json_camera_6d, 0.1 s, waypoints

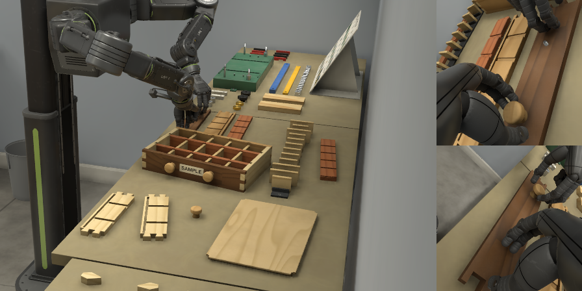R -112 -47 1956, -5 95 32, 23 -30 93, 38, tips 13 14 104, 20 64 105, 5 64 105, -8 34 56, -18 33 50. L -73 -117 2107, -5 92 39, -63 -34 70, 29, tips 12 -18 104, 20 -60 105, 5 -60 106, -8 -34 54, -18 -33 49. Base. Camera 720, 4 -93 -38
{"right": {"position": [-0.112, -0.047, 1.956], "rotation": [-0.972, -0.120, 0.202, 0.229, -0.297, 0.927], "gripper": 0.038, "thumb": [0.013, 0.014, 0.104], "index": [0.020, 0.064, 0.105], "middle": [0.005, 0.064, 0.105], "ring": [-0.008, 0.034, 0.056], "little": [-0.018, 0.033, 0.050]}, "left": {"position": [-0.073, -0.117, 2.107], "rotation": [-0.778, 0.211, -0.592, -0.627, -0.337, 0.703], "gripper": 0.029, "thumb": [0.012, -0.018, 0.104], "index": [0.020, -0.060, 0.105], "middle": [0.005, -0.060, 0.106], "ring": [-0.008, -0.034, 0.054], "little": [-0.018, -0.033, 0.049]}, "base": [0.000, 0.000, 0.000]}

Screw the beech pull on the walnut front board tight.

{"right": {"position": [-0.113, -0.040, 1.956], "rotation": [-0.970, -0.133, 0.203, 0.234, -0.282, 0.930], "gripper": 0.040, "thumb": [0.013, 0.014, 0.104], "index": [0.020, 0.068, 0.106], "middle": [0.005, 0.065, 0.106], "ring": [-0.009, 0.034, 0.055], "little": [-0.017, 0.032, 0.050]}, "left": {"position": [-0.073, -0.116, 2.101], "rotation": [-0.353, 0.332, -0.875, -0.935, -0.172, 0.312], "gripper": 0.029, "thumb": [0.012, -0.018, 0.105], "index": [0.020, -0.060, 0.105], "middle": [0.005, -0.060, 0.105], "ring": [-0.008, -0.034, 0.055], "little": [-0.018, -0.033, 0.048]}, "base": [0.000, 0.000, 0.000]}
